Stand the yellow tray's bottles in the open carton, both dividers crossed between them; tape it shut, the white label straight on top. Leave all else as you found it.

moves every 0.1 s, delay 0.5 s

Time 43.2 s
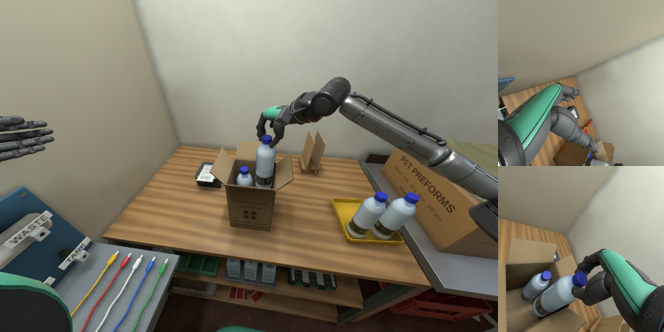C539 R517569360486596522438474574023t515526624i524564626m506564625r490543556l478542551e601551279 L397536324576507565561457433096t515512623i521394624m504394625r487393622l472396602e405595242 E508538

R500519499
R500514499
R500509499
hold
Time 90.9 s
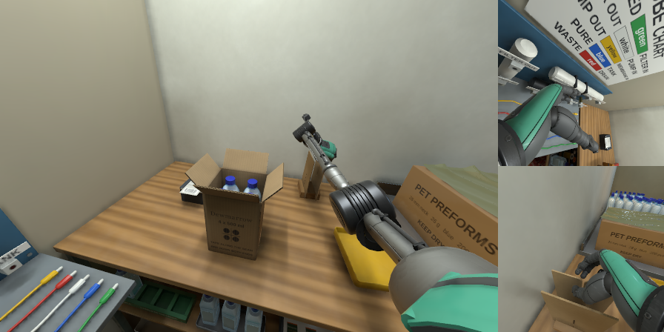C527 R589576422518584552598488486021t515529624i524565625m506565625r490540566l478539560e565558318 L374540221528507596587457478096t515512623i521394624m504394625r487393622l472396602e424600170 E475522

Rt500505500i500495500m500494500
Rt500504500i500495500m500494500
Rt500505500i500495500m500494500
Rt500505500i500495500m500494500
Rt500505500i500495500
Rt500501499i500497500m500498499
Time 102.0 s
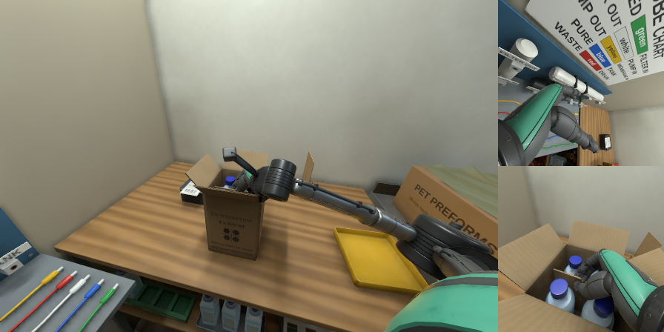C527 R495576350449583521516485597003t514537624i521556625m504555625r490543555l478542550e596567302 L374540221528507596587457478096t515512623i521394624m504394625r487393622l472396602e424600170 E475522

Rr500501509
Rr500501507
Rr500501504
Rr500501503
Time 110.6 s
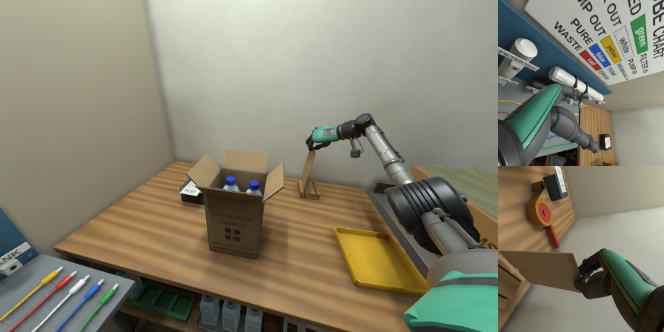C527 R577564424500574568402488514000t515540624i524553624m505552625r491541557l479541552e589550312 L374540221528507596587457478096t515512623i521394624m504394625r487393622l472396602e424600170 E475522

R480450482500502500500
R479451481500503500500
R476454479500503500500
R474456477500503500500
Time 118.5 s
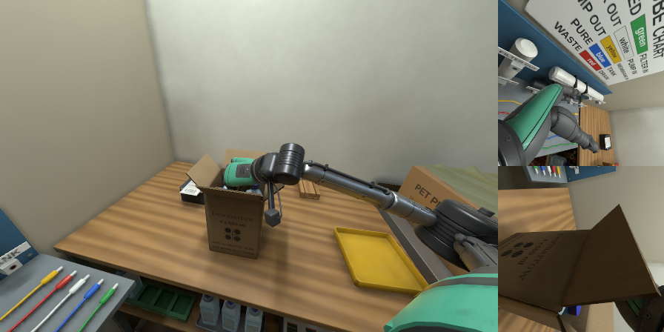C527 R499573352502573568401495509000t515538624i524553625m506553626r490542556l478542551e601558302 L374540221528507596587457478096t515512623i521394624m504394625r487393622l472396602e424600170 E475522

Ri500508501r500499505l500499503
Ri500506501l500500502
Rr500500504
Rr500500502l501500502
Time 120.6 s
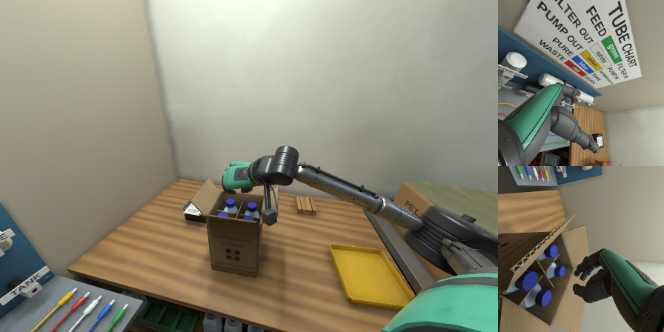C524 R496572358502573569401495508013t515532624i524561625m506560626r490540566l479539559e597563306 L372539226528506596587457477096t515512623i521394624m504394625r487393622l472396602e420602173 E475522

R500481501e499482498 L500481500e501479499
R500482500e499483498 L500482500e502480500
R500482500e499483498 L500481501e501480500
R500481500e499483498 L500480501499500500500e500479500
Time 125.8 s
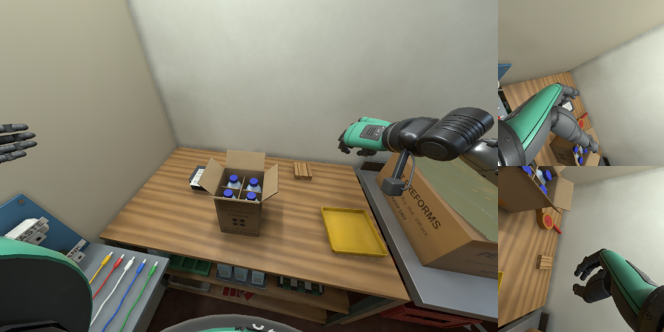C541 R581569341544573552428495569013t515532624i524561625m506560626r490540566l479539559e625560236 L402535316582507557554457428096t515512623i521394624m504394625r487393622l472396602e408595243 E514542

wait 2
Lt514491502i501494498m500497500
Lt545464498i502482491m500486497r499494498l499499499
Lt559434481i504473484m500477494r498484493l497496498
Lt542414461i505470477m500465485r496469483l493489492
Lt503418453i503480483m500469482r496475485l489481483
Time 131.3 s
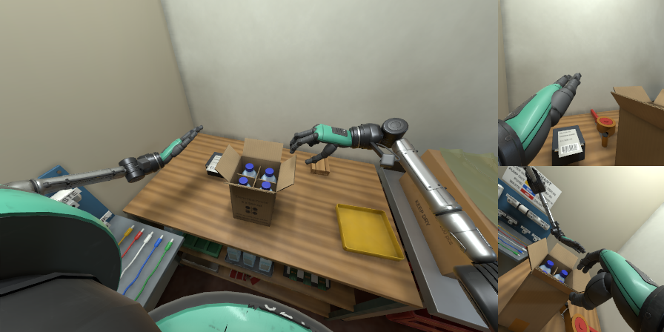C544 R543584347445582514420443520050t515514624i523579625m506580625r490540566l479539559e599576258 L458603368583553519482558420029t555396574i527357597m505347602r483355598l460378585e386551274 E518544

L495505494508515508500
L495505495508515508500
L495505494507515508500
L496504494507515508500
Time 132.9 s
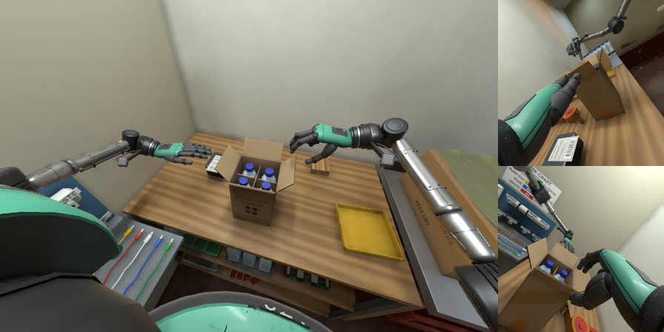C544 R543584347445582514420443520050t515514624i523579625m506580625r490540566l479539559e599576258 L450614357552585490415552502029t555396574i527357597m505347602r483355598l460378585e396559288 E518544

hold
hold
R499501500 L502500499
R495507501 L510501496
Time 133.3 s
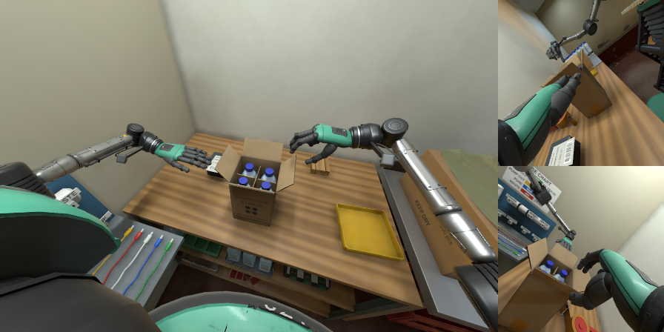C544 R543584347445582514420443520050t515514624i523579625m506580625r490540566l479539559e599576258 L448615355541590489412543522029t555396574i527357597m505347602r483355598l460378585e398559290 E518544

R491513502 L519502493
R489516502 L523503491
R489517502500501500500 L522503491
R488518502 L514501494
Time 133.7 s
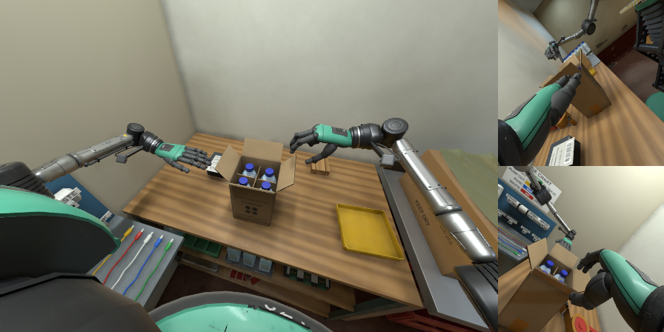C544 R543584347445582514420443520050t515514624i523579625m506580625r490540566l479539559e599576258 L448615355541591490412542523029t555396574i527357597m505347602r483355598l460378585e398559290 E518544

R488515502
R490506502499500498500 L503494499
R491496503498500495500 L505489499500500501500
R491491503498500493500 L508487498500500503500
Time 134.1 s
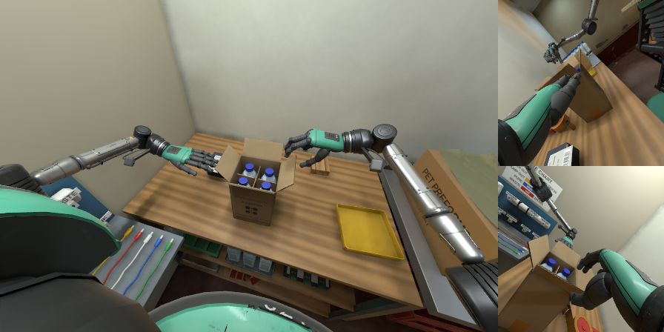C544 R539589347445582514420443520050t515514624i523579625m506580625r490540566l479539559e597577258 L456617352541591490412542523029t555396574i527357597m505347602r483355598l460378585e397559289 E518544

R491491502499500493500 L508488497
Re503492504 L506492498501500501500
R498498500 Lm500499499
L501499500500500500500
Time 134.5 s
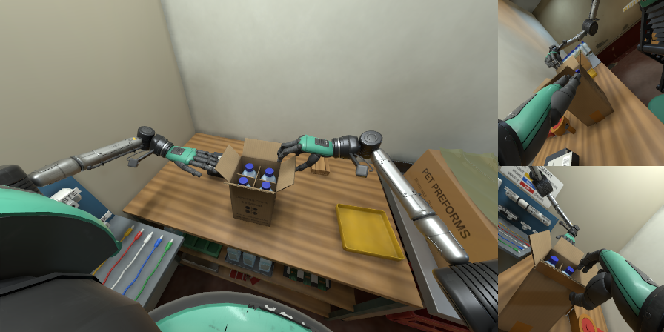C544 R535594348446583513420445521050t515514624i523579625m506580625r490540566l479539559e594579259 L459615350541591490412542522029t555396574i527357597m505347602r483355598l460378585e396559288 E518544

hold
R500499500500500499500i500497500m500498500 L501499500m499497497
R496497501499500497500i500495500m500495500 L506495499500500501500
R491495502498500495500 L511492497501500502500m499496496
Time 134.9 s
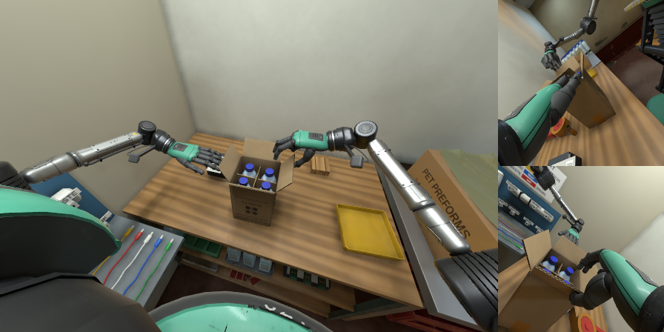C544 R532592349453587512416451522050t515514624i523579625m506580625r490540566l479539559e595576261 L462612350538592490411539523028t555396574i527357597m505349604r483355598l460378585e395556288 E518544

R487495503498500494500i501500500m500499500 L514492496501500503500
R486496503499500493500t500510500i500498500m500499500 L515494496501500503500
R485498503498500493500t501521497i499493499m500494498r500500497l500500498 L516496496501500503500m499496495
R485500504498500494500t502532493i498487497m499488496 L517499496501500503500m499496495
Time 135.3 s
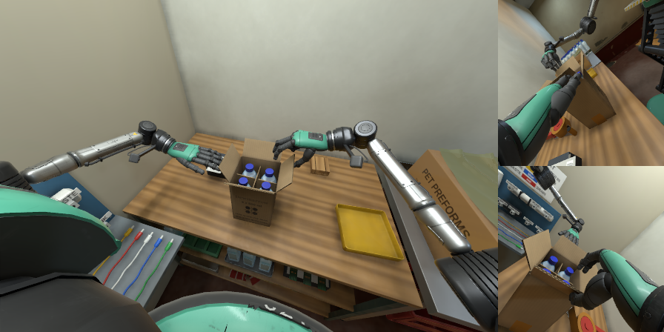C544 R532592349453588512415452522049t515514624i523578625m506579625r490540566l479539559e595576262 L462612350538592490411539523029t555396574i527357597m505349604r483355598l460378585e395556288 E518544

R484502504498500494500t503529492i499488497m499489496r500500497l501500497 L516502496500500503500
R484502504499500493500t500493501i501505501m500504502r500500502l500500502 L515505496500500503500m499497496
R485504504499500493500t499481505r500500502l500500502 L514508496501500503500m499498497
R486506503498500494500t498477504 L512509496501500503500
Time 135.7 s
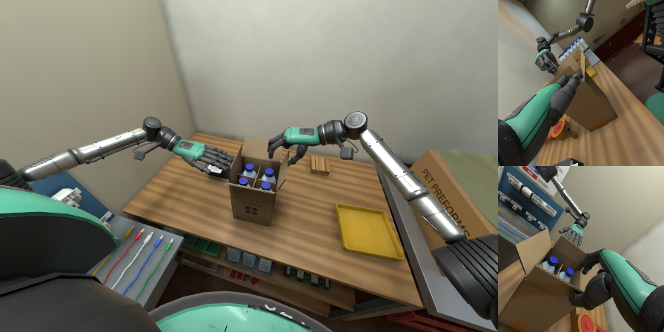C544 R527590350462592510411461523045t515515625i524574625m506575625r490540566l479539559e593572265 L467609349533594491409534523029t555396574i527357597m504347603r483355598l460378585e395555288 E518544

R487509503498500494500t499485502r500500501l500500501 L510511497501500504500m500498496
R488511503498500493500 L508512498501500504500m500499498
R489513504498500493500 L505512499501500504500m500502501
R490514503498500494500t500501500 L502511500i500501501m500503504r499499499
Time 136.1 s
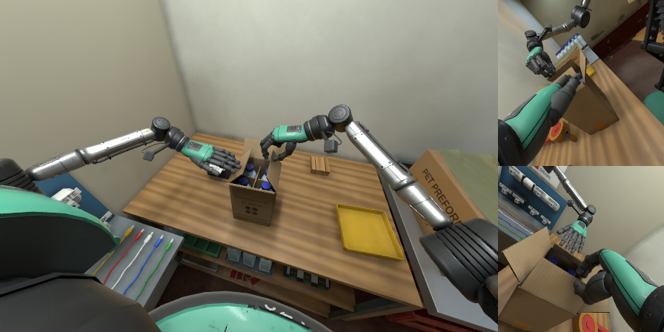C544 R521591352471595508408470524021t516532622i523567624m506568623r490540564l479539558e590569270 L473610347530595492408531523030t555396574i527357597m504345600r483355598l460378585e396556289 E518544

R492516503499500494500t500502500 L501508500m501504504r499501500
R493517503499500494500t500504500 L500505500500500502500i499501502m501505506
R494517502498500494500t500505500
R496517501498500494500t500506500 L496502501m501505506
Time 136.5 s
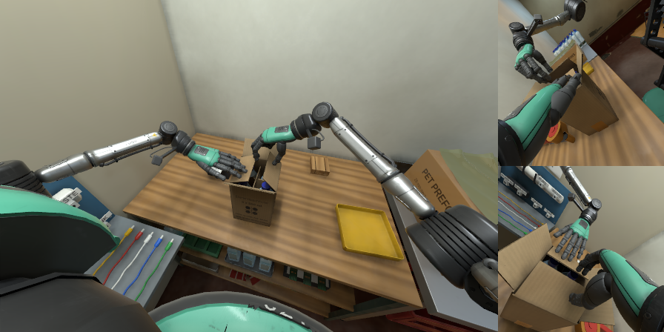C544 R516594353481598505405480524046t514512625i524573625m506573625r490540566l479539560e585566274 L477614346526596493407527524032t555396574i527357596m504343596r483355597l460378585e397558291 E518544

R498512501t500508499 L479498504499499498500i500500501m501505506r500501501
R499506501500500499500t500506499i500499500m500499500 L461493505499497495500r500500501
Rt501514498i499494499m500495499r500500499l500501498 L455490495499496494500m500500501
R499503500t501520496i499491499m500491498r500500497l501500497 L461491480499495494500i500499498m500498499
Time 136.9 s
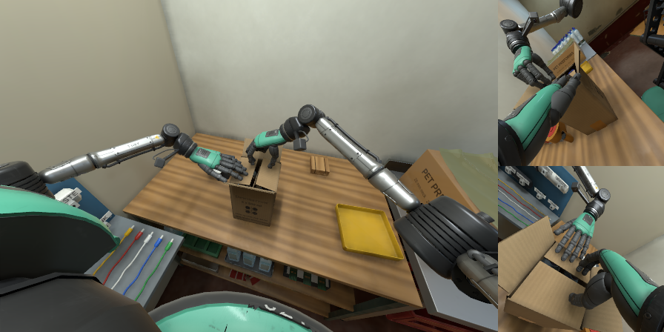C544 R513600354490599502404490525045t515513625i524573625m506573625r490540566l479539560e580565277 L477616346525597494406526524031t555396574i527356596m504345598r482355597l460378585e398558291 E518544

Rt501517496m500493498l501500497 L473495466499495496500m500498498
Rt501507499i500497500m500499500r500500497l501501497 L485498456499495498500
Rt500496501i500502500m500503501r500500497l501500497 L491500451499495499500i500499498
Rt500492502i500504500m500505501l500500498 L493499451500495499500
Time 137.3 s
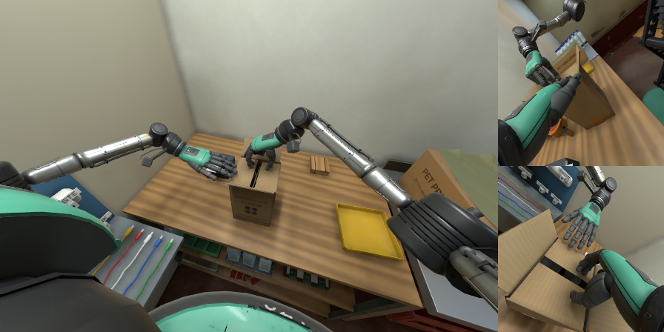C544 R512603354495600501403495525038t515519624i524572625m506572625r490540566l479539560e577564278 L467614347530595494407531521028t555396574i527356597m505350604r482355597l460378585e395556288 E518544

Rt499490502i500504500m500504501r500500497l500500498 L499499454500496499500
Rt499491502i500504501m500503501r499501498l500501499 L507499459499496499500
Rt499492502m500502501r499502500l500501500 L519499468499497499500
Ri501503501m500502501r500501502l500500502 L529499478499498499500
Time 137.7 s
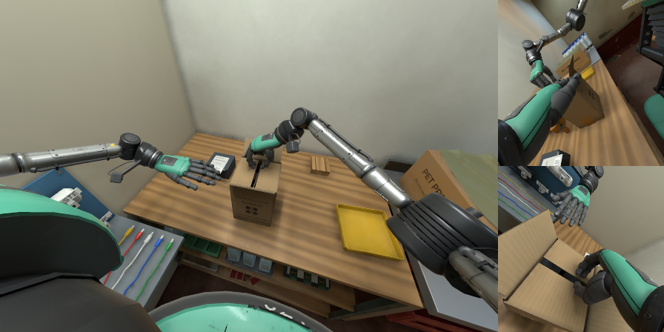C544 R512603354495600501403495525015t516536621i523566625m506566623r490540562l479540556e578564278 L457612332536593495408536513029t555396574i526358599m505347602r482355598l460378585e385540277 E518544

Rt500494501 L535499484
Ri501503500m500502500r500499502l500499502 L536498487500499500500
Rt500495501r500499502l500500502 L536498487500498500500
Rr500500502 L534498488
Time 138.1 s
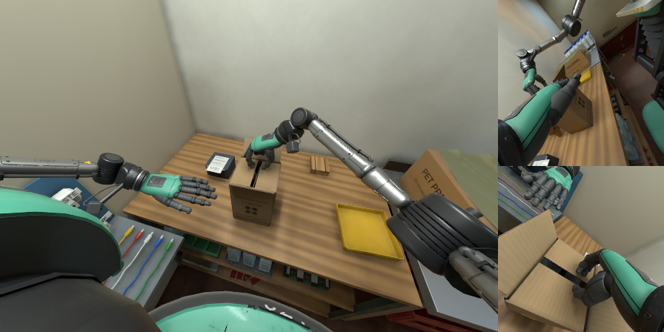C544 R512603354495600501403495525025t516529623i523569625m506570624r490541559l479540554e577564278 L458611313537593497407537506028t555396574i526359600m505347602r482355598l460378585e383521269 E518544

Rr500500502l501500502 L522499492
Rt499496501i500502501 L508499498
Rm500501501r500500501
hold
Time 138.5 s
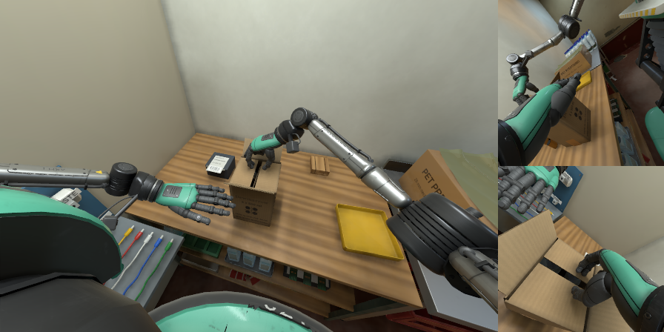C544 R512603354495600501403495525029t516526623i524570625m506571625r490541562l478540556e577564278 L472611306537593498407537504028t555396574i526359600m505347602r482355598l460378585e383521269 E518544

Rr500500501 L501499502500499500500
L505496511500496500500e499505500
Rl500500501 L508493520500493500500e500508502
L509492520500491501500e500505502
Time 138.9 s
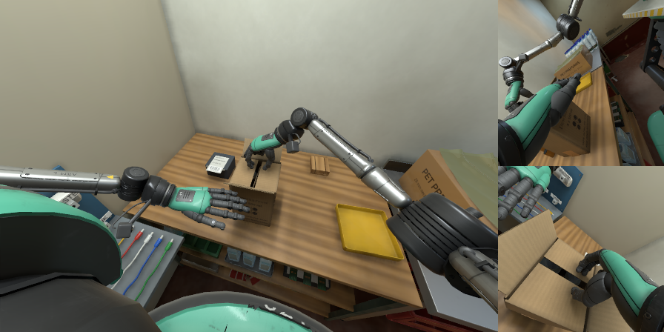C544 R512603354495600501403495525031t516525624i524571625m506572625r490540564l479539558e577564278 L480610303537593498407537503028t555396574i526359600m505347602r482355598l460378585e384524272 E518544

L508493514500491501500
L507493511500491501500
L507495511500491501500l499499499
L508495512500491501500l498499498
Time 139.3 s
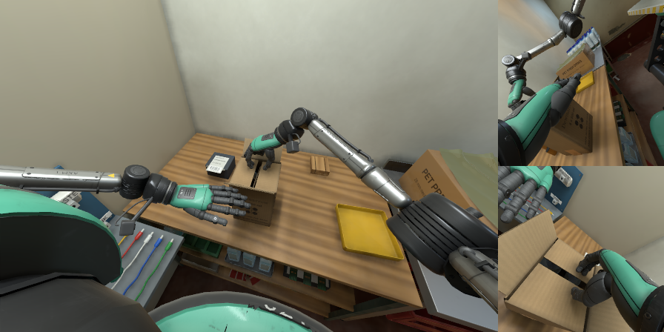C544 R512603354495600501403495525032t515524624i524572625m506572625r490540565l479539558e577564278 L481609306537593499407537500028t555396574i526359600m505347602r482355598l460378585e384525272 E518544

L509495512500490501500l497499498
L509497513500490501500
L510499514500491501500l497499499
L511502513500491500500l497499499
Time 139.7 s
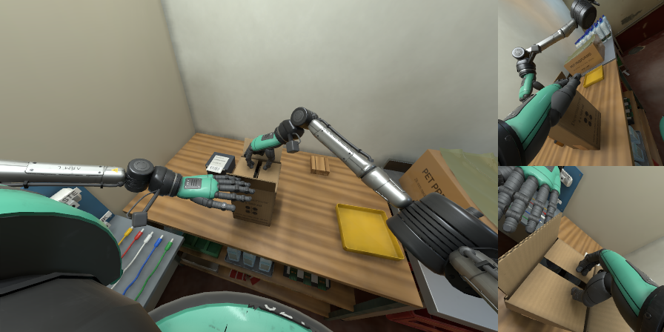C544 R512603354495600501403495525033t515524624i524572625m506572625r490540565l479539559e577564278 L484606312535594504407535488028t555396574i526359600m505347602r482355598l462378586e384526273 E518544

L511504512500491500500
L510506510500491501500e521480527
L510509508499491501500l497500499e525480529
L511510505499492500500e526484528
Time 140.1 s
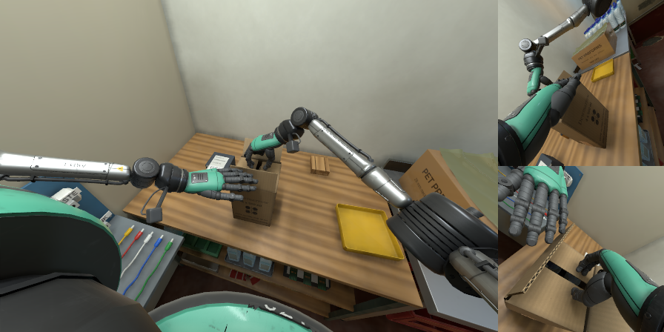C544 R512603354495600501403495525033t515524624i524572625m506572625r490540565l479539559e577564278 L487605318532594508409533475028t555396574i526359600m505347602r482355598l461377585e385524276 E518544

L510512503499492501500r499500499l500501500e526488526
L509511500499491502500r499500500l502500501e527489524
L508511498499491502500r499501500e527492522
L508512497498491502500r499501502e526495521
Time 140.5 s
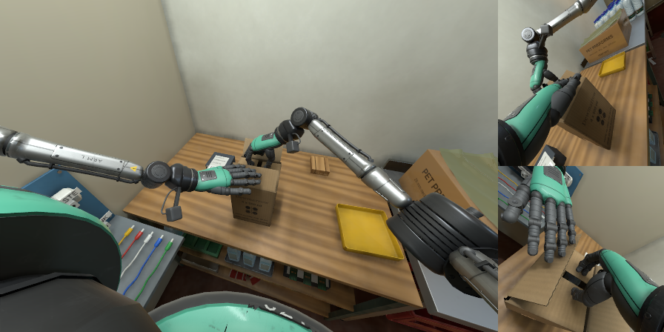C544 R512603354495600501403495525033t515524624i524572625m506572625r490540565l479539559e578564278 L491607322530595513413532463028t555396574i526359600m505347602r483355598l459377585e392518286 E518544

L507511497498492502500r499502502e524498518
L504508497e516498512
L501505499499499502500m500501502r501502502e507499505
Lr502503503e504497502
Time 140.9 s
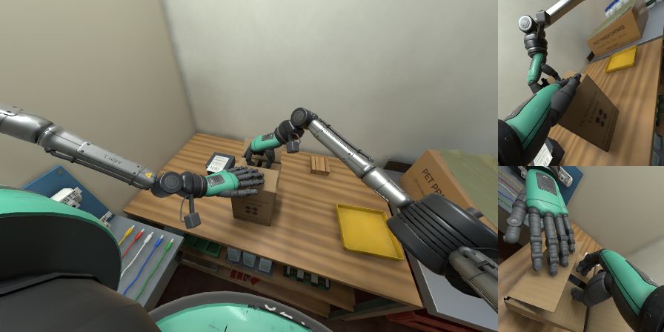C544 R512603354495600501403495525033t515524624i524572625m506572625r490540565l479539559e578564278 L494611323527595516418532452028t555396574i526359600m505347602r482354595l459377584e402513296 E518544

hold
hold
R502488501 Lr502503504
R503474502 Lm500503503
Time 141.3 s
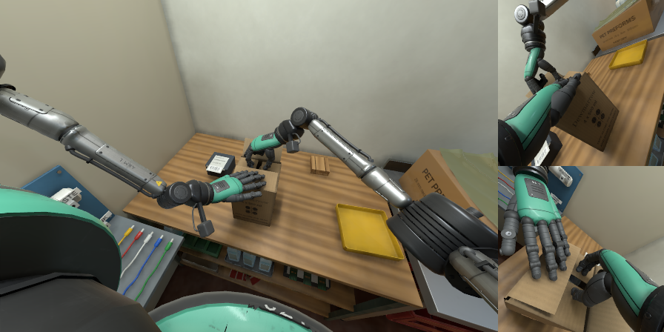C544 R512603354495600501403495525033t515524624i524572625m506572625r490540565l479539559e577564278 L496614322525595518423531444029t555396574i526359600m504345600r481354595l460377585e410512303 E518544

R503466502500501500500
R502466503t500498500m500501500r500500501e503483505
R504468511501505501500e501482506 L499502499m501503503
R507473521501510503500e498484506
